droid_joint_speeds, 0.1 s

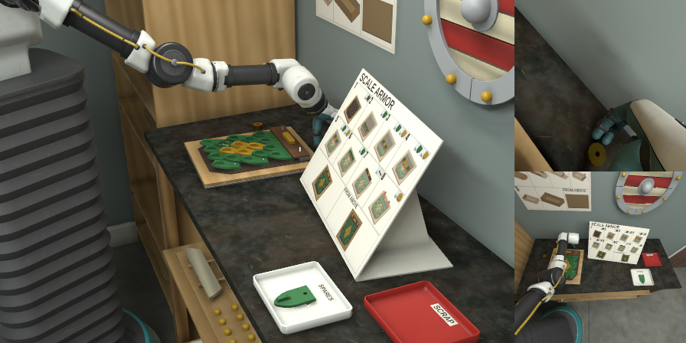R joints 40 30 39 34 -48 -19, 568 -533 15, 0 0 -100, 99 -16 0, 42, tips 15 17 124, 24 74 125, 7 75 125, -10 40 64, -21 39 59. Torso joints 456. Base. Camera -688 -1567 748, 62 65 -44, 71 -71 -4

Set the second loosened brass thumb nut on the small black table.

[0.00, 0.00, 0.00, 0.00, 0.00, 0.00, 0.58, 0.000, 0.000, 0.000, 0.000, 0.000, 0.000, 0.000, 0.000, 0.000, 0.000, 0.000, 0.012, 0.000, 0.000, 0.000, 0.000, 0.000, 0.000, 0.00]
